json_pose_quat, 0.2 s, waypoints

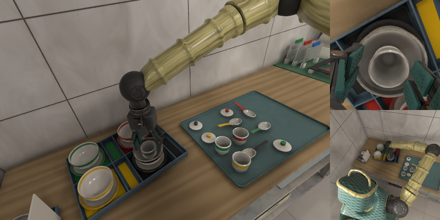R 701 -7 104, 1 0 -100, 72 70 0, 66. Base. Camera 299 162 559, 68 -43 -59, -60 -79 -11
{"arm": {"position": [0.701, -0.007, 0.104], "rotation": [0.004, 0.389, 0.921, 0.001], "gripper": 0.066}, "base": [0.000, 0.000, 0.000]}

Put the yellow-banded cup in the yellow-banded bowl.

{"arm": {"position": [0.671, -0.035, 0.124], "rotation": [0.004, 0.383, 0.924, 0.001]}}
